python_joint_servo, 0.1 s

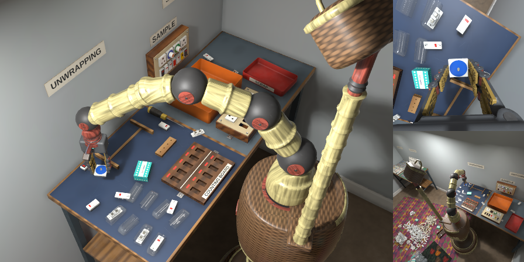R joints -3 37 27 63 0 53 85, 741 22 121, 1 0 -100, 99 15 1, 47. Torso joints 254. Base. Camera 138 915 1474, 16 -64 -75, -97 -24 0
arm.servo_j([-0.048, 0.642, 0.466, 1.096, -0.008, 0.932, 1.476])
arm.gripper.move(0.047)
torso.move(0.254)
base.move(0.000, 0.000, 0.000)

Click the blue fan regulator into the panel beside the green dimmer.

arm.servo_j([0.007, 0.517, 0.502, 1.209, -0.009, 0.914, 1.473])
arm.gripper.move(0.038)
